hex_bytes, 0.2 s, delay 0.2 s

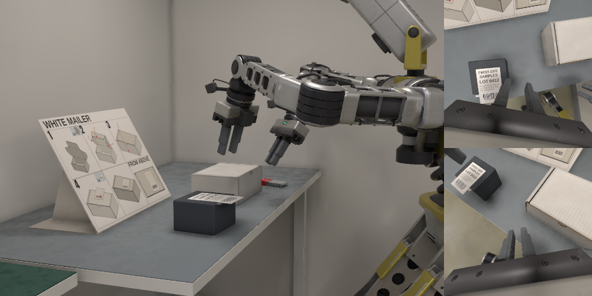R 137 254 1601, -52 82 -25, -44 0 90, 14. L 13 200 1449, -22 95 22, 69 0 72, 30. Base. Camera 1143, 0 14 99, 100 1 0

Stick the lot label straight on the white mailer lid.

800800800800800800DFC6EC78B81C9709C4A93BAB800800800
